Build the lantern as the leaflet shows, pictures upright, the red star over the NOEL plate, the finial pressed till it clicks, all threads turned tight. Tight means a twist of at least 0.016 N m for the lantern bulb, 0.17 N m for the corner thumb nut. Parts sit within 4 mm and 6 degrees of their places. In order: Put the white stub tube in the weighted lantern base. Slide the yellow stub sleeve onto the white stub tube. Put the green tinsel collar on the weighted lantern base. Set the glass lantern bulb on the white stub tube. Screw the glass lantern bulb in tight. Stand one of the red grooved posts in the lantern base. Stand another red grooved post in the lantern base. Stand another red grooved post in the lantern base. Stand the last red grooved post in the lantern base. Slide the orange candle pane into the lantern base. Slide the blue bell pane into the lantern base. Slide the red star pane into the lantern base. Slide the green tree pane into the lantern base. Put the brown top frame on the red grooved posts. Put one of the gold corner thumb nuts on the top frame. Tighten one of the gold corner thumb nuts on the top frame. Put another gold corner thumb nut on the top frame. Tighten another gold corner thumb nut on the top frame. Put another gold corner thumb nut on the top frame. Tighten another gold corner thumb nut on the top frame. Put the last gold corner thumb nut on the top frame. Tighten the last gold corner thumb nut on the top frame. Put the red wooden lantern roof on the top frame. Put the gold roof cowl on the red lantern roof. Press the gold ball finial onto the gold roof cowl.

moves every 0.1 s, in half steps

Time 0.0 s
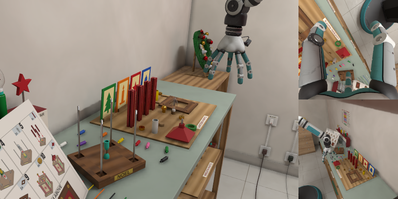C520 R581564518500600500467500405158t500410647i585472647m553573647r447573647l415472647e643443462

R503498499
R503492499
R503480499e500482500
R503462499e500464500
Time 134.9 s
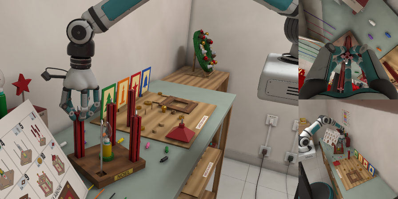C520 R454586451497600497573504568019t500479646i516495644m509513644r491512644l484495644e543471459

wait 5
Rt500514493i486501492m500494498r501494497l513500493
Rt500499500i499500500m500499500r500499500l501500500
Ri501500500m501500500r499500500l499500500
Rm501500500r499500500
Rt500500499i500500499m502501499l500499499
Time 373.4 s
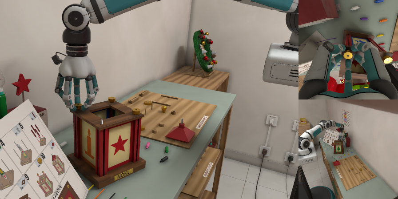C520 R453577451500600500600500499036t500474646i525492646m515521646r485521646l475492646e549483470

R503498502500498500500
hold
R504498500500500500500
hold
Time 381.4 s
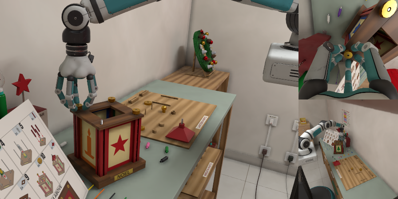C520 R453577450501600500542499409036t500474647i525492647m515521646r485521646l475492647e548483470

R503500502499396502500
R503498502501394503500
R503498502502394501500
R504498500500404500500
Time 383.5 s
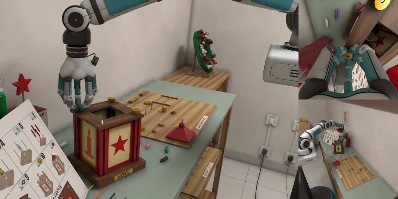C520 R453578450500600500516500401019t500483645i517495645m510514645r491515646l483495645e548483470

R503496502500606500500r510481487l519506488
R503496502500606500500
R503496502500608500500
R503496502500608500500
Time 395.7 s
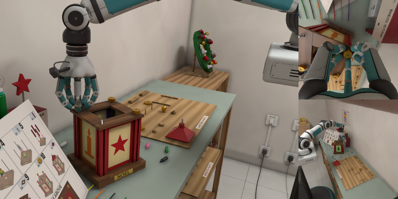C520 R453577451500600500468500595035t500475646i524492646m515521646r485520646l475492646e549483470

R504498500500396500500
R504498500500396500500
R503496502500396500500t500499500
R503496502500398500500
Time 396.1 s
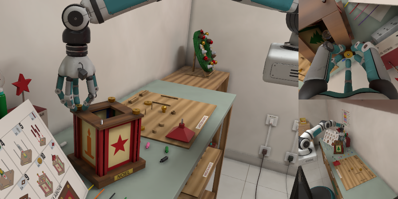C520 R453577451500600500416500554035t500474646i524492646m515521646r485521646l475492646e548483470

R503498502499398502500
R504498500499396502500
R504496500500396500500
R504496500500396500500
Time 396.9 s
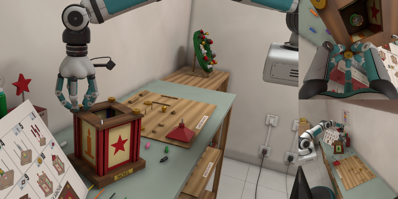C520 R453577451501600500451500413036t500474646i524492646m515521646r485521646l475492646e548483470

R504498500499396502500
R503498502502396501500
R503502502502398501500
R503502499500398500500
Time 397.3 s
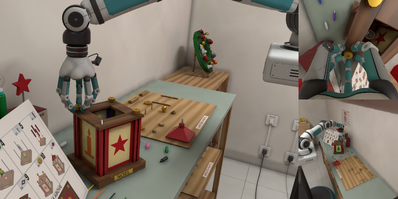C520 R453578451500600500525500403036t500474646i524492646m515521646r485521646l475492646e548483470

R504498500500396500500
R503496502499402502500
R503496502499438502500
R503498502
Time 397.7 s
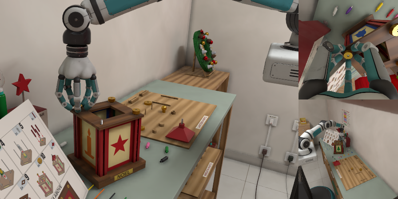C520 R453578451500600500573500432036t500474646i524492646m515521646r485521646l475492646e548483470

hold
hold
Rt500503500i498501500m499498500r501497500l502500500
Rt500506500i494502500m497495500r502496500l506501500
R504496500500502500500t500507500m495493500l509503500
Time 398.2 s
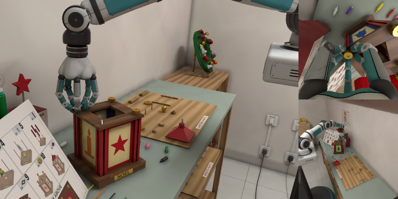C520 R453578451500600500573500431030t500478646i522493646m513518646r486519646l478493646e548483470

R504498500500506500500m498497500r503496500l504501500
R503498502500520500500t500504500i496502500m497497500r503496500l504502500
R503498502500540500500t500503500i496501500m498498500r503496500l499500500
R503498502500568500500t500503499i496501498m497496498r503497498l505501498
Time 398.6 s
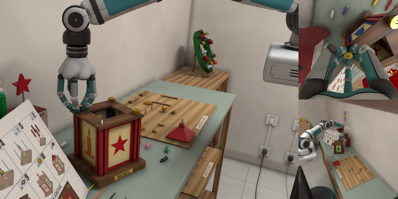C520 R453578451500600500556500417022t500481647i517494647m512515647r489516647l481495647e548483470

R503498502500592500500t500508495i490504493m492490493r507490493l513503493
R503498502500602500500t500511493i486505491m489487490r509487490l518504490
R503498502500604500500i486506491m489486490r509486490l518504490
R503496502500604500500t500513492i483506489m486484487r511483488l521505487
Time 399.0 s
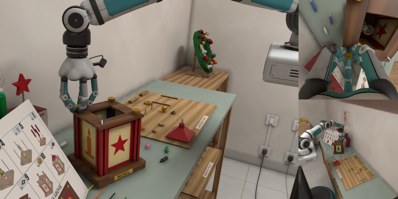C520 R453578450500600500494500400020t500483645i516494645m511514646r490515646l483495646e548484470

R503496502500604500500
R503496502500604500500
R503496502500604500500i483507489
R502496501500604500500
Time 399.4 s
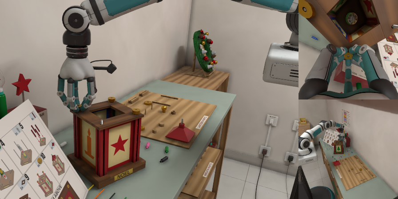C520 R453578450500600500420500439019t500483645i516495645m511513645r490515645l483495646e548484470

R503496502500604500500
R503494502500604500500
R502496504500604500500
R502496504500604500500m485485487l521504487
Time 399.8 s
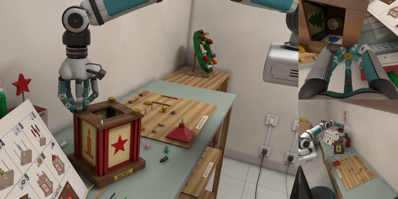C520 R453578450500600500400500502019t500483645i516495645m511513645r490514645l483495646e548484470

R502494504500604500500
R502494504500604500500
R503494502500604500500
R503494502499604502500
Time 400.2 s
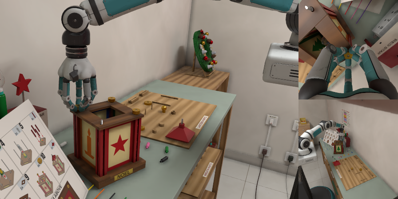C520 R453578450501600500430501571019t500483645i516494645m511513645r490514645l483495646e548484470

R503494502499606502500m484486487r510484488l521503487
R503494502500606500500
R503494502500604500500i484509489m482487487l522502487
R503494502500604500500r507483489l522501487
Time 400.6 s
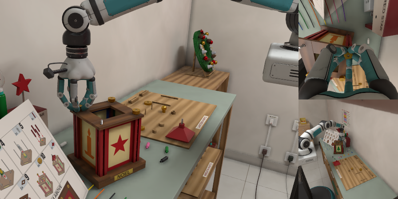C520 R453578450500600499508501600019t500483645i515491645m512513645r493516645l483496645e548484470

R503494502500606500500i485513489r505482489
R503494502500598500500r504481489
R503494502500562500500i486515489r503480489l522500487
R505494503500524500500i487516490m481488487r501479489
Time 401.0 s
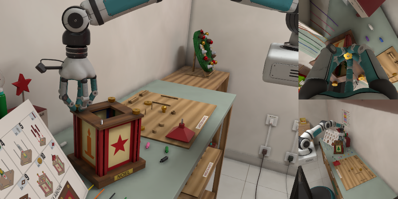C520 R453578450500600499560500580019t500483645i514491645m512511645r494517645l482497646e548484470

Ri488517490r500478489l523498487
hold
Rt500510494i489507493m489490492r503484492l519498490
Rt500504498i496502498m495498498r500494498l507500497
Rt500499500i500499500m500501500r500501500l500501500
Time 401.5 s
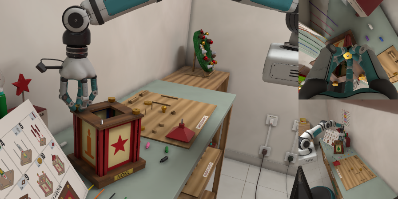C520 R453578451500600499560501580020t500482646i516494645m513511645r494517645l481496646e548483470

R504496500m500501500l499500500
Ri500500499m500501500r499500500
Rt500500499i500500499m500501499r499500499l500499499
R504498500500502500500t500498499i502499499m501503499r497502499l498498499
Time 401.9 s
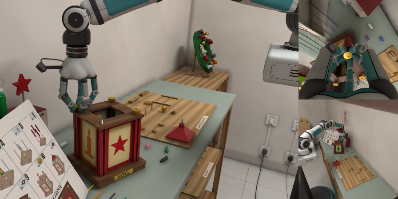C520 R453578450500600499561500580023t500480646i518493645m514513645r493519645l480496646e548484470

Rt500492500i507498500m503508500r493505500l493496500
R503492502t500492501i510498501m503509501r491505502l493496501
R503470502i507499502r493503502l495497501
R509448508500496500500t500498501
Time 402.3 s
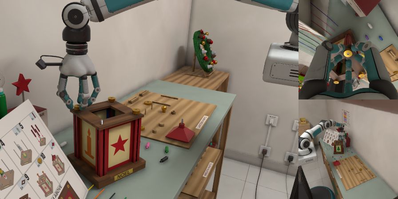C520 R453574451500600499561500579039t500472646i526491646m517521646r485523646l474492646e549482470

R528452531500480500500m500502501
R548470560500462500500l500499500
R563484581500448500500
R574492594500440500500r499500500
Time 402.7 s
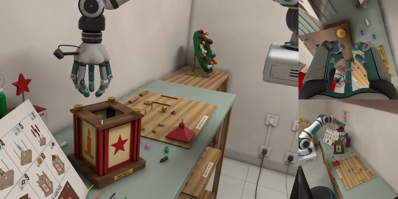C520 R463569464500600499534501594040t500472647i526491647m517523647r484523646l474492646e554465476

R580498603500434500500
R581500605500432500500
R577520601500434500500
R571550592501440498500
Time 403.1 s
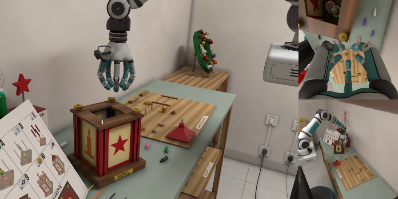C520 R480572485500600499486501599040t500472647i526491647m517523647r484523646l474491646e563450486

R565576582503446499500
R559590576502450501500
R557594572500454500500
R555596568500456500500
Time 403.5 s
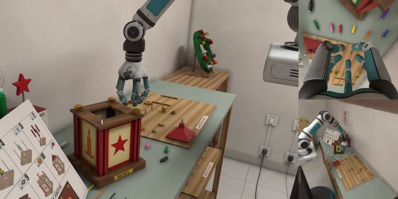C520 R492592501500600499452501588040t500472647i526491647m517523647r484523646l474491646e561453494

R553594567500456500500
R553590567502456501500
R542580554502464501500
R526564530502480501500
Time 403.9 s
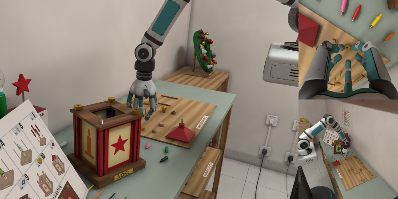C520 R502611513500600499429500571040t500472647i526491647m517523647r484523646l474491646e557461502

R512542512500492500500
R505518503
hold
hold
hold
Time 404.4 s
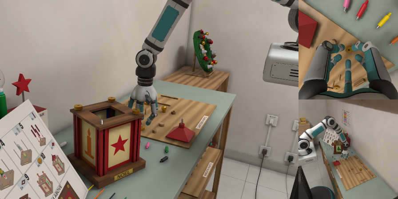C520 R503615514500600499428501569040t500472647i526491647m517523647r484523646l474491646e555465503

hold
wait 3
R501514503
R501532503
R502538501
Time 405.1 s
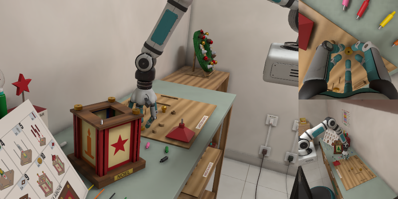C520 R502619514500600499428501570040t500472647i526491647m517523647r484523646l474491646e554468504

R502532501
R502518501
hold
hold
Rt500502500i498501500m499499500r501499500l501500500
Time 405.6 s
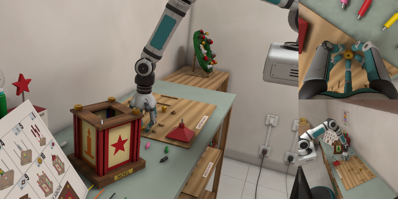C520 R502623514500600500428500570040t500472647i526491647m517523647r484523646l474491646e552472504

Rt500505500i495502500m497496500r503496500l504501500
Rt500508500i492503500m495493500r505494500l508503500
Rt500505500i495501500m494492500r506492500l510503500
Rt500505500i495501500m497496500r503496500l505502500
